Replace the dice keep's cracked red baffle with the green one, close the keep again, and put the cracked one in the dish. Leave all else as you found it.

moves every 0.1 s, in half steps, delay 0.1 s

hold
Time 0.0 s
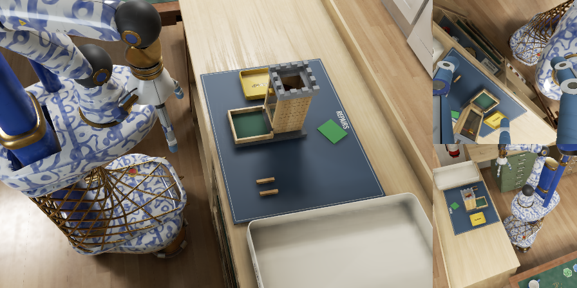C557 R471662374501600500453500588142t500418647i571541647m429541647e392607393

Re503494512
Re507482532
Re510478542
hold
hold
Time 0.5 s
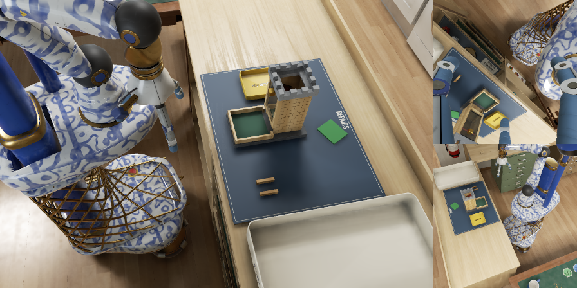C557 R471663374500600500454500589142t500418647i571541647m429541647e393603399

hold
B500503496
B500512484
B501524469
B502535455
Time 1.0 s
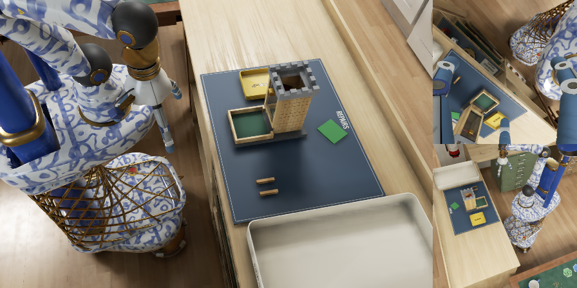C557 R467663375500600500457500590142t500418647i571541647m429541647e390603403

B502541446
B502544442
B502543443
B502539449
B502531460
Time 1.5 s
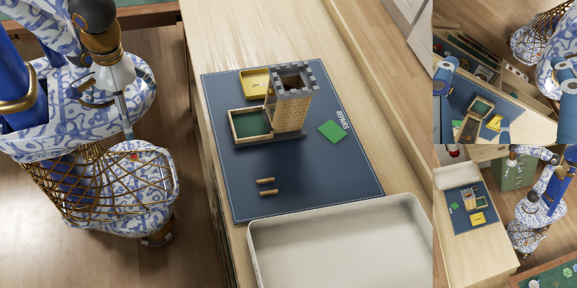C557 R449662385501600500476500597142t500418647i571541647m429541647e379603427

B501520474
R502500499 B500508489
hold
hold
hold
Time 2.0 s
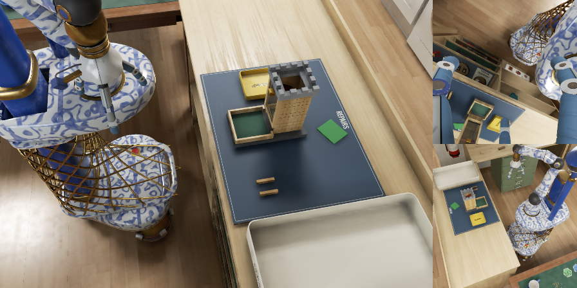C557 R445663387501600500480500598142t500418647i571541647m429541647e377603433

hold
hold
R500498500
R500488500e500488500
R500472500e500472500
R500462500e500460500
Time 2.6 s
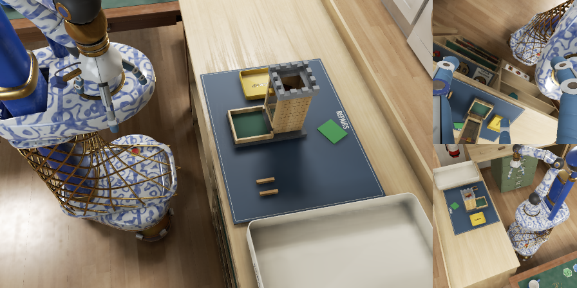C557 R445659387501600500480500598142t500418647i571541647m429541647e377601433

R500462500e500460500
R500472500e500470500
hold
hold
hold
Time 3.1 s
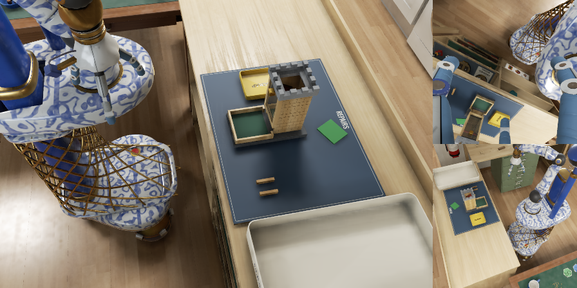C557 R445654387500600500480500598142t500418647i571541647m429541647e377595433

hold
R531502508500516500500
R562506518500534500500
R594512528500550500500
R606514533500560500500
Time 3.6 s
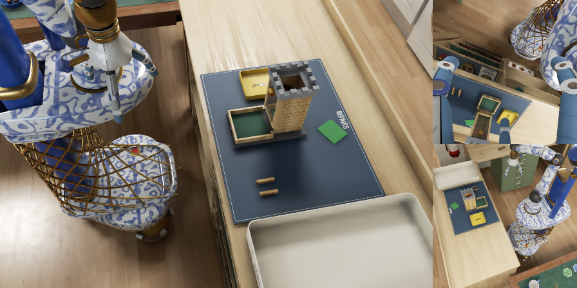C557 R456655390500600500501500600142t500418647i571541647m429541647e388590436

R616516535500564500500
R619516536500564500500
R619516536499566498500
R617516537500566497500
R617516537500566497500
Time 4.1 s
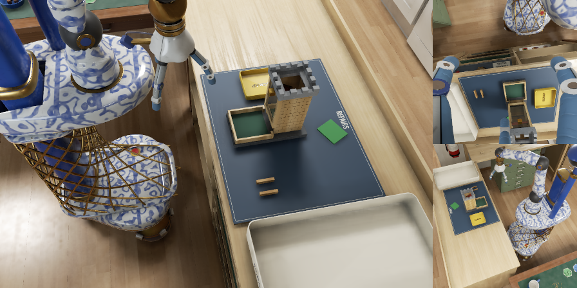C557 R489660401499600500561500579142t500418647i571541647m429541647e423586450

R619516536500566497500
R619516536499564498500
R618516534500564497500
R619516536500566497500
R619516536502566499500e603562523
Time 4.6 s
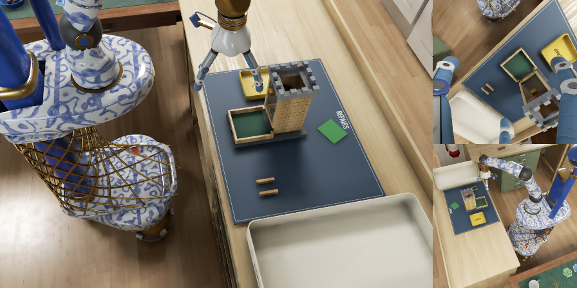C557 R516664409499600499593501538142t500418647i571541647m429541647e453596460

R617516537502566499500e599570516
R618516534500566497500
R612514534500564497500
R604514530500558497500
R582512525502546499500
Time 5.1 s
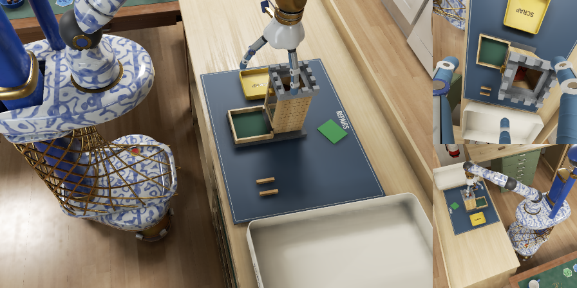C557 R546668418499600499598501482142t500418647i571541647m429541647e476615459

R557508518502532499500
R528502508500516497500
hold
hold
hold
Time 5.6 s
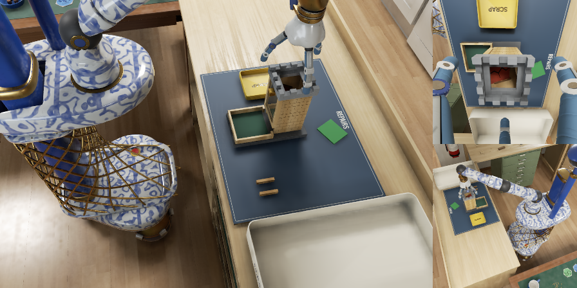C557 R553669420500600500595500467142t500418647i571541647m429541647e481621455

hold
hold
R499514496t500505500i495497500m505497500
R499532493500502500500t500511500i491495500m509495500
R500548494t500511500i490494500m510494500
R499550498t500510500i491495500m509495500
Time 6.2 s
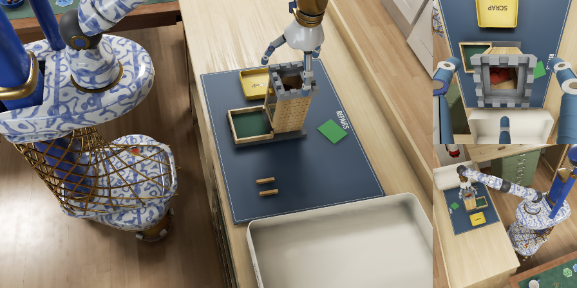C557 R553673419500600500594500467132t500426647i564537647m436537647e482622456

R498536501t500507500i491495500m509495500
R500518500t500504500i491495500m509495500
Rt500494500i501500500m500500499
Rt500502501i493495501m506496501
Rt500511502i485490501m514492501
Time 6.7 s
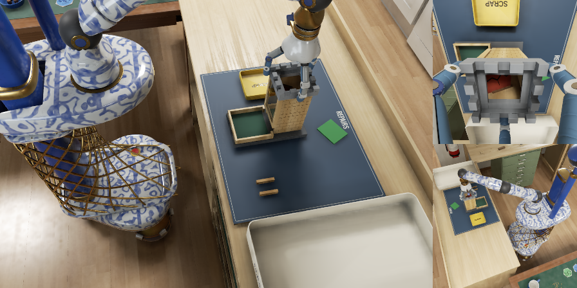C557 R553680419500600500594500467119t500429647i557534647m444532646e482622458

Rt500518502i476486500m523487500
hold
Ri479485500
hold
Ri481484500
hold
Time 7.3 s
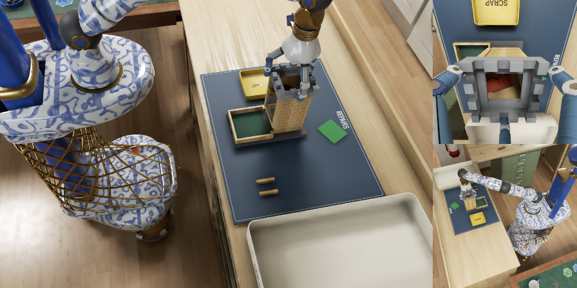C557 R553680419500600500594500467112t500432647i553534647m447531647e482622458

hold
R500486503
R498470504i481483500e500500497
R493448511e496492498
R487440524t500516502i481482500m515492500
R465460555
R445490590
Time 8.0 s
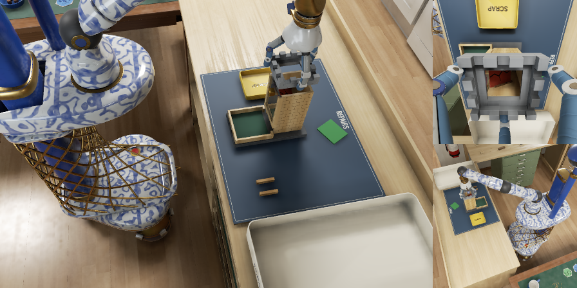C557 R551670422500600500594499467109t500431647i554532647m451528648e478617462

R432510612m513494500e426444602
R431520613
R432532609
R434540608i480481500m513493500
R437550603e431480558
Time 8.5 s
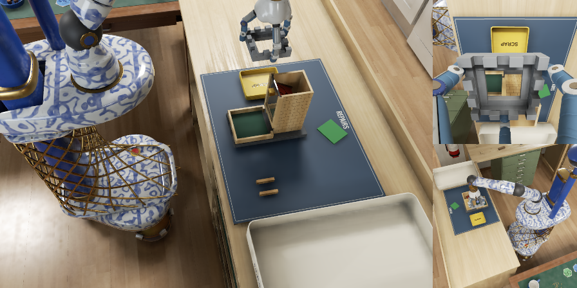C557 R534675450501600500594499467109t500431648i554532647m452528648e457605483

R439560601e439488554
R440564600e442492549
R439564598e445496544
R441566597t501517501i480481499m512493499e450502543
R442568596e455506540
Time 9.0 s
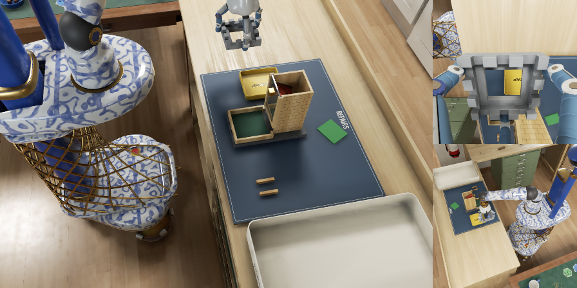C557 R518691476501600500594499467109t500431648i555532647m452528648e442603496

R450572584e468512537
R459580569e484520537
R472588544e506528535
R485590523t501517502i480480499m510493500e523532528
R496580508t501517502e530532520
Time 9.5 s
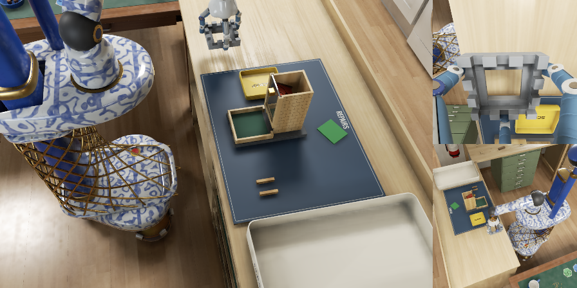C557 R507712494500600499594500467109t500431647i555531647m452528648e439609506

R498566501t501518502e529528512
R500544500t501518502e522520508
R500528500t502518502m509494500e514512504
Rt502518502e507506502
Rt502517502
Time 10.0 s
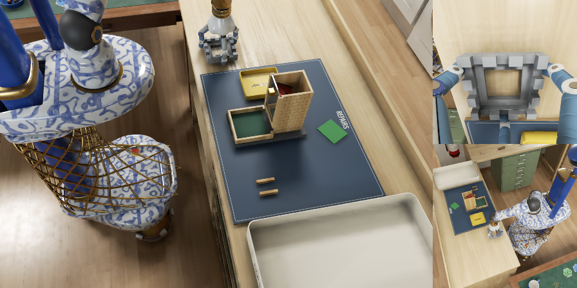C557 R507725494500600500594500467110t500431647i555531647m452528648e444613508

R500502500t502517502i481481500m508494500
Rt502517502i480480499
Rt502512502i484487500m506496500
Rt501504501i495495501m502499500
R500504500t500499500i501500500m500501500
Rt500499500i501500500m499501500
Rt500499500i502500500m498501500
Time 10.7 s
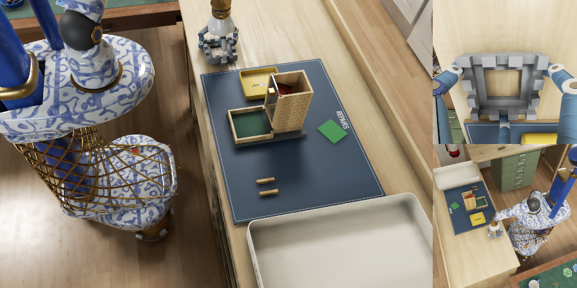C557 R507726494501600500594499467113t500429647i557532647m451528648e444614508

Rt500498500i502501500m497501500
Rt500496499i505503500m493504500
Rt500494500i509505500m487508500
R502494499t500498500i507504500m488507499
R502474499t500501500i502502500
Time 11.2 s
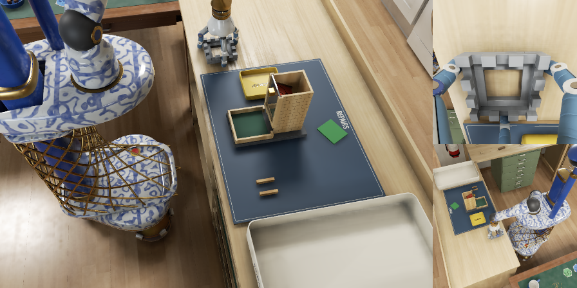C557 R507726494500600500594500467130t500423647i564536647m441534648e444614508

R500452500
R499448498
R499456498
R500474500i500500499
hold
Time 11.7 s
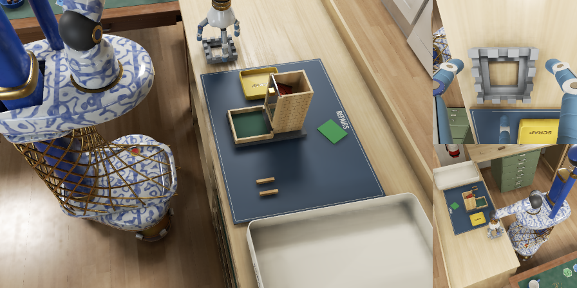C557 R507715494501600500594500467132t500425647i564537647m436537647e439608505

hold
Rm499501500
R499498496501502502500t500503500i497499500m501499500
R498482476504514499500t500509500i492496500m507496499
R498464452507528499500t500512500i489494500m509494500e495478475
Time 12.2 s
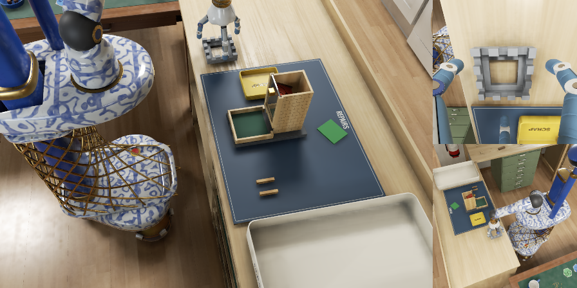C557 R507714493500600500594500466130t500427647i563536646m437536647e439607504

R497452434510538499500t500510500i489494500m509495500e494472468
R498448429510544499500t500507500i489493500m510494500e495470463
R498446426512546498500t500504500i489493500m510494500e492468457
R498448423513544497500t500505500i489493500m510494500e493472454
R502452422516544494500t500506500i489494500m510494500e494472450
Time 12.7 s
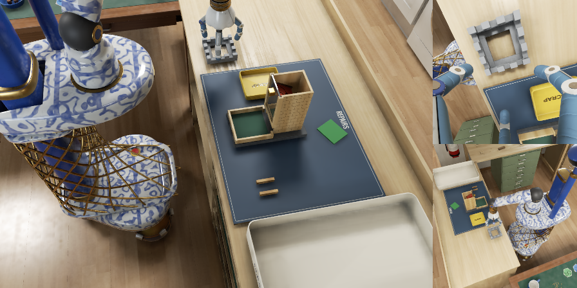C557 R507702476504599510575504435096t500440647i546526646m452527647e437599493

R505456420519544492500t500508500i489494500m510494500e496472446
R511464417522544486500t500509500i490494500m510494500e497470440
R516470416524544479500t500509500i490494500m511494500e497472434
R519476414526544475500t500510500i490494500m511494500
R522480414529542473500t500512500i490494500m511494500
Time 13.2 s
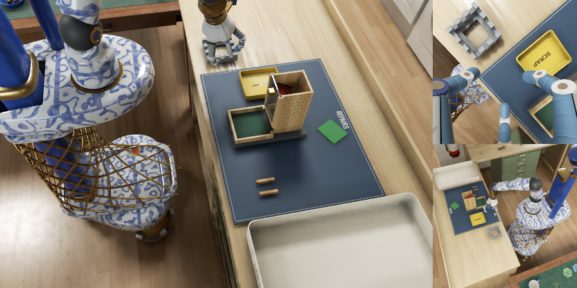C557 R510692456523594525545513412065t500453647i531518646m467519647e437592477

R524484414530540470500t500512500i496498500m506497500
R526486413530540470500t500512500i496498500m505497500e518494443
R526488416530540467500t500512500m504498500e534504456
R528492419529538466500t500506498i490494496m510494496e549514462
R531498419529536463500t500501500i499499500m502499500e567524459
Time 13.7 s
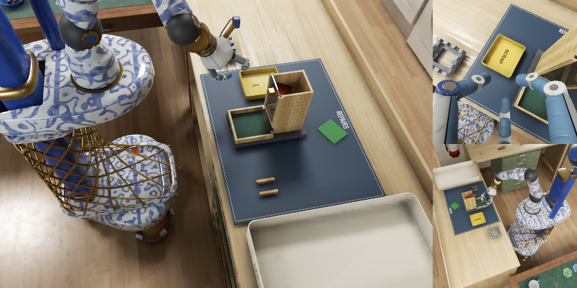C557 R517688434557575534517530406039t500471647i523513646m477513647e444592462

R534506422528532458500t500503499i498499499m503498499e586540453
R538514427526528450500t500512496i490494495m511494495e603558442
R537520435522524442500t500501501i502502501m498501501e608574430
R532520455519524439500t500499502m495503502e598582428
R526516475518522440500e582582436
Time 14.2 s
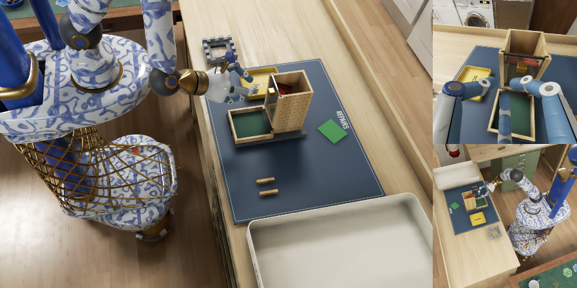C557 R527689415589536529510546412025t500477645i516510644m484509644e468607447

R518512493515518446500e562572443
R511508501511514457500e535552445
R505502503508510475500e513526463
R503500503i501500500
hold
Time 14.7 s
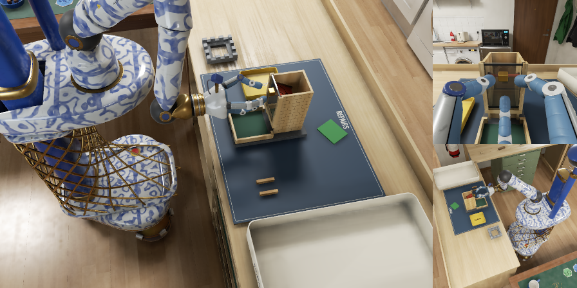C557 R531690413598500518515550415035t500475647i522513646m478513647e476617436

R501500502500498500500
hold
R501500502t500504500i498499500m502499500
R511502507t500506500i496498500m504497500e497496500
R521502509t500506500e495494497
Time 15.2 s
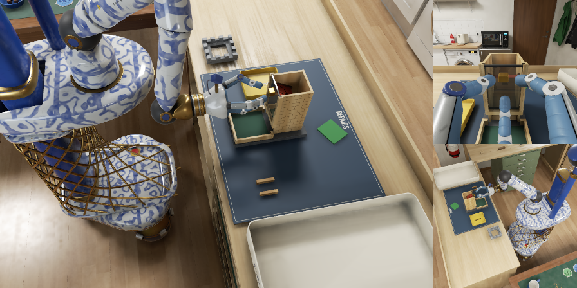C557 R531691413598500519516550415033t500477647i522513646m479512647e476617436

R529500510t500506500i496498500m504497500e490490495
R532500507t500506500i496498500m505498500e495494497
R524500503t500506500i496497500m505498500
R511500501t500501499i496497500m505498500
Ri501500500m505497500
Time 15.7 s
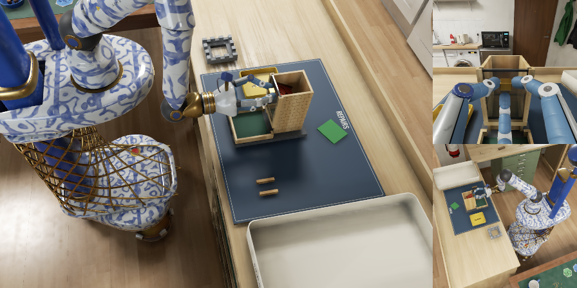C557 R538691415598500519516550415019t500484648i517510647m485509647e475616436

Rm505497500
Rm505497500
Rt500501500m505497500
R503500500m505497500
Rm505497500
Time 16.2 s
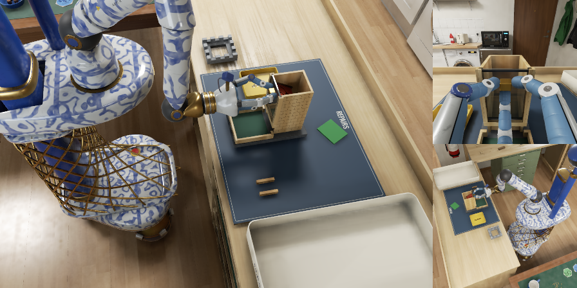C557 R538691415598500519516550415015t500483647i517510647m492505647e475616436

Rt500504498i496497498m504498497
Rt500510495i488493494m510494493
Rt500515492i482490490m515491488
Rt500511495i488493494m511493492
R500496500
R500486500i490492495
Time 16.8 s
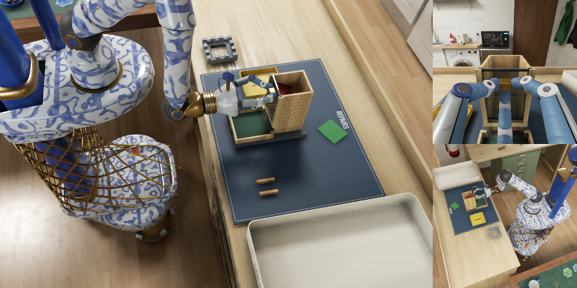C557 R538691415598500519516550415010t500485646i515510645m495503645e475616436

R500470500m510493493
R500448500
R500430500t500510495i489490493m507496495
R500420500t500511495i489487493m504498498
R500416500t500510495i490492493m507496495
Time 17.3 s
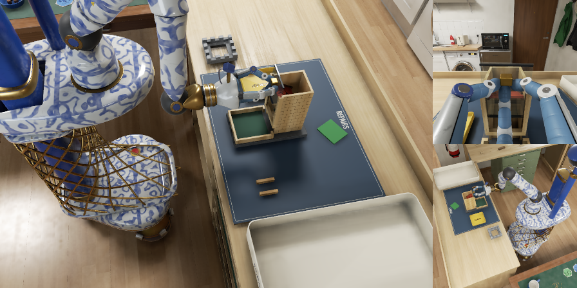C557 R538679415598500519516550415001t500488645i510507643m502499641e465605440

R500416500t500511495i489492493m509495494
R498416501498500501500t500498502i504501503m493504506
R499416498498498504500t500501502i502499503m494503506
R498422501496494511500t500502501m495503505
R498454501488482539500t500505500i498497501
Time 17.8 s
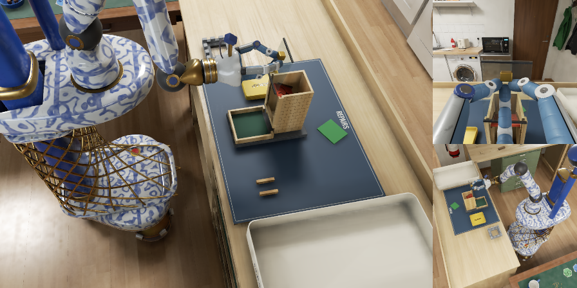C557 R538658415598502520516550415004t500487647i512508646m498501645e445592445

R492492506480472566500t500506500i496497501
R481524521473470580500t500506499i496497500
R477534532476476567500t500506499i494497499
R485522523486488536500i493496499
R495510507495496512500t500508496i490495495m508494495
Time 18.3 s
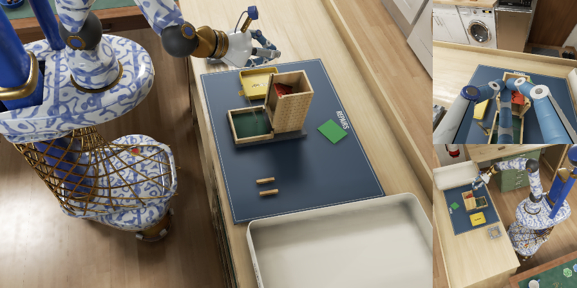C557 R534660420578554533510541410000t500492648i509505648m496504647e432588447

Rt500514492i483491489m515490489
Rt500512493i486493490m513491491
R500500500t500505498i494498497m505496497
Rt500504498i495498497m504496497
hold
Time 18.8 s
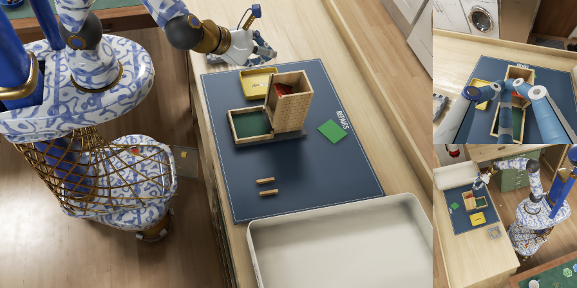C557 R534660420576556533510541409000t500493647i508504647m496504647e433588447

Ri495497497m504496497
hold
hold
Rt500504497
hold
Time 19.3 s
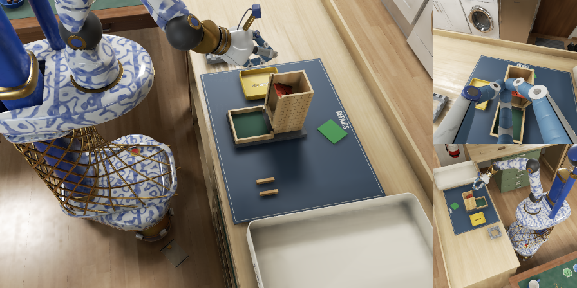C557 R534660420576556533510541409000t500493647i509504647m496504647e433588447

R499502498503504500500i495498497m503497498
R492518494518518506500t500499499i499500498m499500499
R484538490536534514500t500490500i507504499m490505500
R479550484550546518500t500485500i512507500m485508500
R477556482554550520500t500487500m486507500
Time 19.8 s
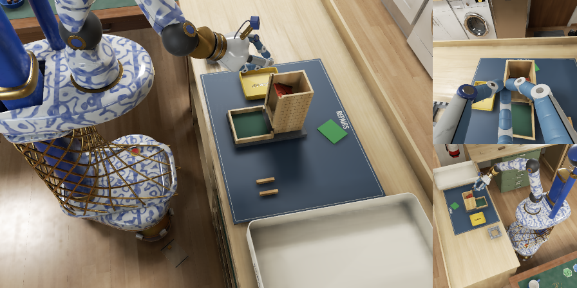C557 R531667418578555529488560421014t500484647i513506646m489508646e433588447

R484558484554550517500
R497556487554550515500t500498500i502502500
R512556490553548510500
R522556492550546507500
R526550494544540502500t500501500
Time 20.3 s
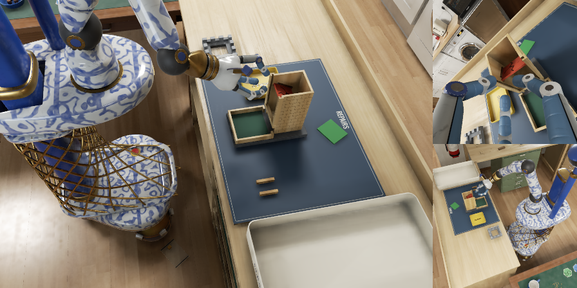C557 R532682415583553520454584470030t500477647i520511647m480512646e443591446

R523540496534532500500m501499500
R514522498518518500500
hold
R500498500500502500500
hold
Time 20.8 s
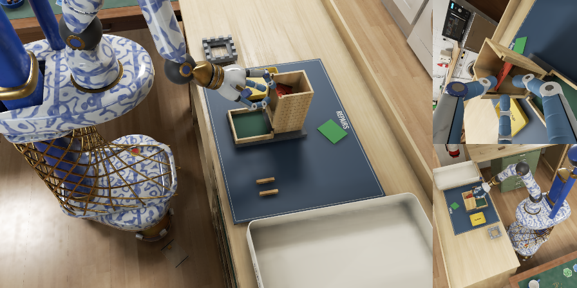C557 R535687414585550515451587491028t500478647i520511647m481511646e449594445

hold
R515510503t500503500i497499500m501499500
R531518505t500505500i495498500m503498500
R538522507498500501500t500505500
R533518509498502501500t500501500i499500500m501499500
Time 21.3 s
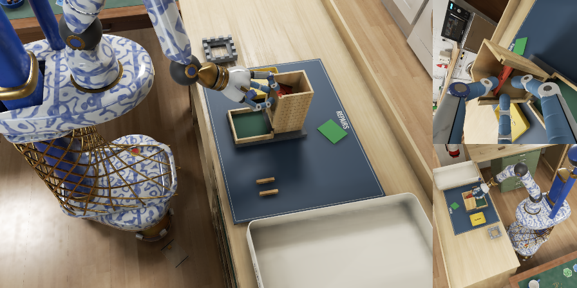C557 R540690415585550515450586491021t500482647i516509647m483510646e453596446

R518512506t500505498i494497497m505497498
R507504502t500501500i499499500m501499500
Rt500502499i497498499m502499499
Rt500505498i493496497m506497497
Rt500501501i499500501m500500501
R502500499t500502502i498499502m501500502
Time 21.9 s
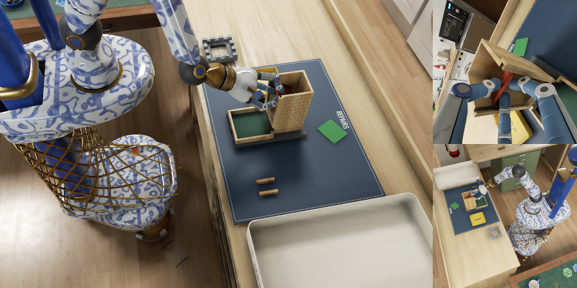C557 R543692416585551514450586491010t500487645i510506644m488507644e455597446

R502502499t500496501i504502502m500500502
R503502500t500497500m503498501
R503502500m504498500
R503500500m504497500
Rm505497500
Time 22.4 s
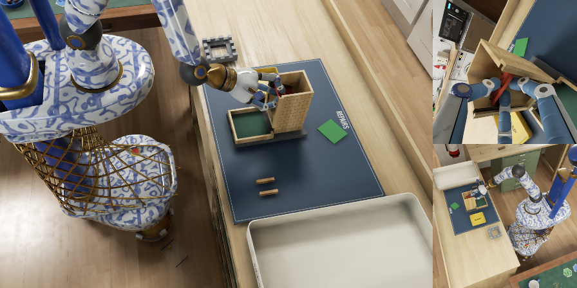C557 R543692416585551514450586491014t500483646i513508647m490506647e456598446

Rm504497500
R498498501m505497500
R490494498t500503499i496497498m504497497
R478486495t500508497i491494495m509494493
R459476492t500511495i486492492m513491490
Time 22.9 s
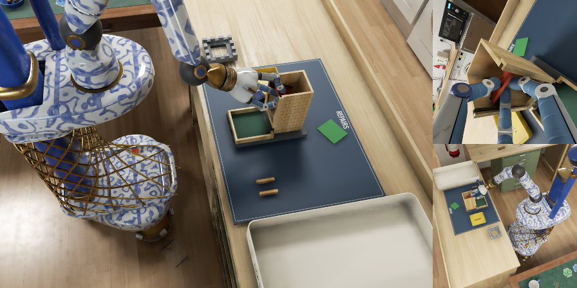C557 R542691416585551514450586491008t500485646i512507646m495504647e454596446

R445466491t500509496
R435462492i490496495
R432460494t500497502i503503503m498502502
R433460507500498503500t500500502i500502503m499501502
R438464532t500501502
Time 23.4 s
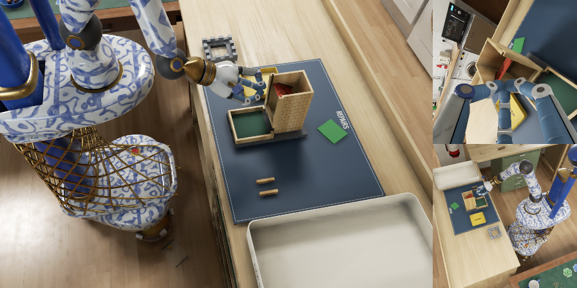C557 R527682414585551514450586491002t500488645i510504645m496502645e436589446

R461486572499500508500t500503501i497499501m501500501
R489512608499500514500t500505500i495498500
R511534622499496517500t500506500m501499500
R520548617499492517500t500506499i494497499
R534566599499488514500t500505497i493496496m506496496
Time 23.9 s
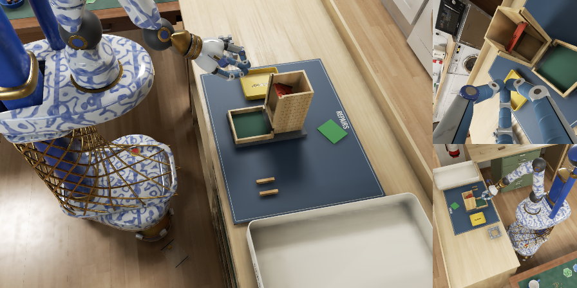C557 R521684436580559514442581489000t500492648i508504648m495504648e424586450

R547582578499482508500t500505497i493496496
R558592556498478504500i493496496
R559592539500476503500m506496497
R549574524500480503500e608554519
R534552516500486500500
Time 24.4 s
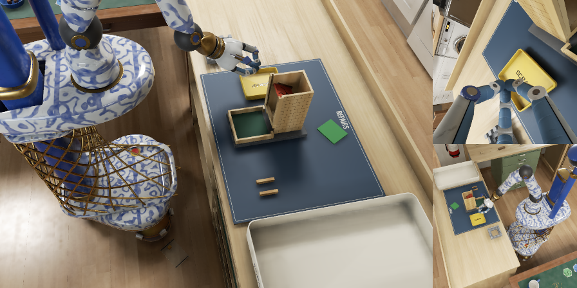C557 R534706453572564526439576478000t500492647i507504647m495504647e454596457

R516526507
Ri494497497
hold
Rm505496497
hold
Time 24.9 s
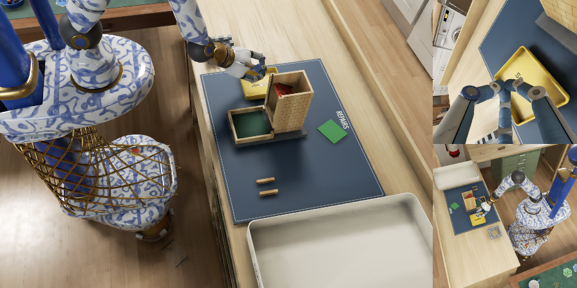C557 R537710455571564529441577475000t500492647i507504648m495503647e459599458

Rt500504498
hold
R502498499
hold
Ri495497497
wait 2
R473480489488488505500t500502498i496498497m503497497
R442460478477474507500t500495499i503502499m495502499
R416442466468462509500t500488499i511506499m487507499
R408440460463458512500t500486500i513508500m485508500
